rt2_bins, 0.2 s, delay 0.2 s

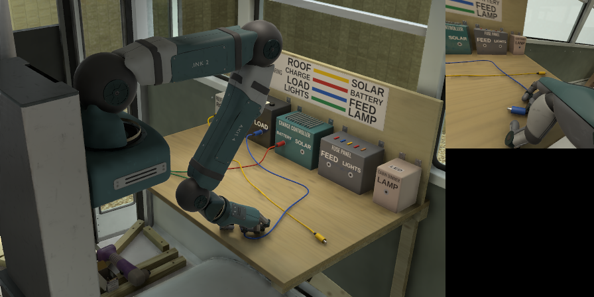R 402 -19 -1, 37 38 -85, 72 -70 0, 31, tips 15 15 107, 16 78 107, 6 44 74. Base. Camera -416 -890 806, 58 68 -44, 76 -65 1

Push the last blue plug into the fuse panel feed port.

0 127 128 138 128 128 128 175 129 129 128 128 128 128 128 128 128 128 128 128
